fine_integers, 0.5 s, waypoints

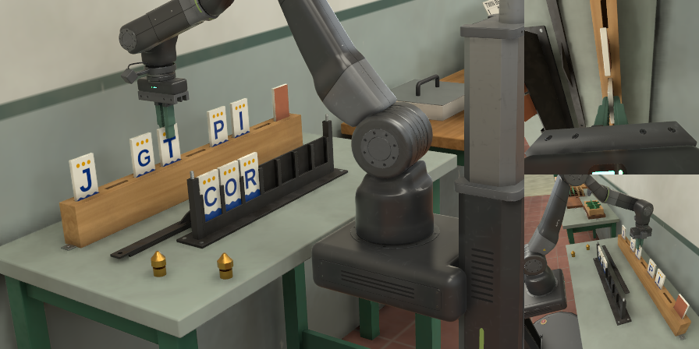R 626 18 162, 0 0 -100, 100 1 0, 7. Base. Camera -732 1320 671, 61 -73 -32, -78 -62 -7
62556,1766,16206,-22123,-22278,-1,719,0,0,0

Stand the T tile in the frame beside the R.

62064,1550,20466,-22130,-22284,-20,613,-19,18,0
